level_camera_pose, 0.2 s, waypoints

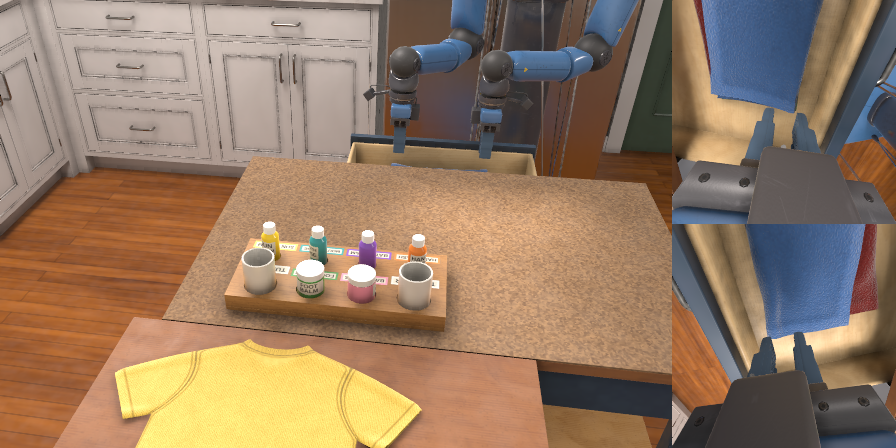R 162 760 1470, -2 100 -9, -16 -9 -98, 24. L 383 760 1436, -2 100 -9, 16 9 98, 24. Base. Camera 1541, 0 57 82, 100 1 0
R541690617498600491484491402024 L596690609498600491516509598024 B500500500

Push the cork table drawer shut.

R541684617498600492484491402024 L596684609499600492516508598024
